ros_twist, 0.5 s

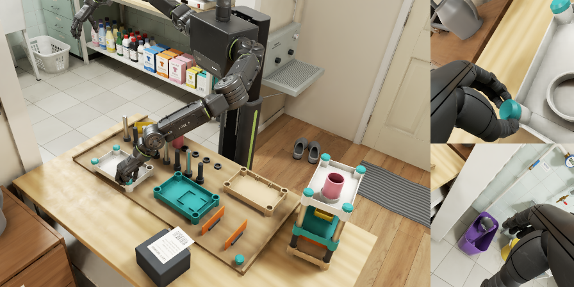R 501 -381 1171, 0 0 -100, 97 25 0, 81, tips 13 -10 103, 18 89 104, 3 90 105, -11 90 102, -24 88 86. L 669 280 899, 0 -1 -100, -97 26 0, 21, tips 12 -21 104, 19 -56 105, 5 -54 105, -9 -36 47, -18 -35 43. Base. Camera 1049 1180 1796, -52 -61 -61, -79 61 6

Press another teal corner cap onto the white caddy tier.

right_twist: {linear: {x: -0.001, y: -0.001, z: 0.000}, angular: {x: 0.00, y: 0.00, z: 0.00}}
right_gripper: {position: 0.081}
right_thumb: {thumb_x: 0.000, thumb_y: 0.000, thumb_z: 0.000}
right_index: {index_x: 0.000, index_y: 0.000, index_z: 0.000}
right_middle: {middle_x: 0.000, middle_y: 0.000, middle_z: 0.000}
right_ring: {ring_x: 0.000, ring_y: 0.000, ring_z: 0.000}
right_little: {little_x: 0.000, little_y: 0.000, little_z: 0.000}
left_twist: {linear: {x: -0.001, y: -0.001, z: -0.018}, angular: {x: 0.00, y: 0.00, z: 0.00}}
left_gripper: {position: 0.004}
left_thumb: {thumb_x: 0.009, thumb_y: -0.051, thumb_z: -0.037}
left_index: {index_x: -0.004, index_y: 0.029, index_z: -0.014}
left_middle: {middle_x: -0.001, middle_y: 0.026, middle_z: -0.017}
left_ring: {ring_x: 0.000, ring_y: -0.001, ring_z: 0.001}
left_little: {little_x: -0.001, little_y: 0.001, little_z: -0.001}
cmd_vel: {linear: {x: 0.000, y: 0.000}, angular: {z: 0.000}}
